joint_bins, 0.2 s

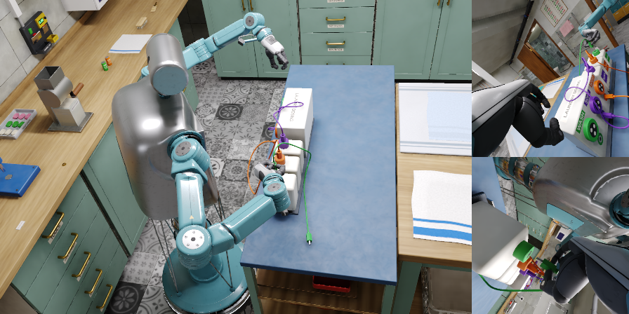R joints 113 114 -114 132 153 -56 -164, 327 -270 1083, 77 57 -29, -60 80 -3, 2, tips 18 37 105, 18 62 106, 6 45 63. L joints 78 42 -48 86 107 -72 -37, 543 142 1131, 9 -33 -94, -24 91 -34, 14, tips 17 -27 107, 17 -68 107, 6 -44 74. Torso joints 315. Base. Camera -39 -1258 2158, 17 70 -69, 92 -36 -15

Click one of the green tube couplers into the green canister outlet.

132 131 122 129 127 128 125 0 128 128 128 128 128 128 128 128 128 128 128 128 129 128 128 128 38 128 128 128 128 128 128 128 128 128 128 128 128 128
